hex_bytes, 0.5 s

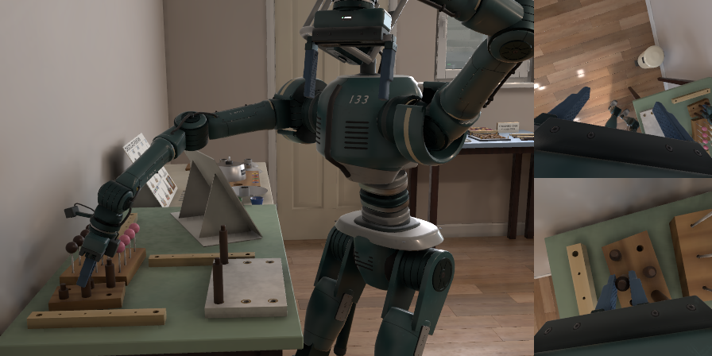R -427 500 1275, -40 92 -1, -3 0 100, 21. L 121 59 918, -11 98 -18, -88 -1 47, 110. Base. Camera 567, 0 21 98, 100 2 0

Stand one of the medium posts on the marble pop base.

83C7FF793800800800E07800800800800800800000800800800
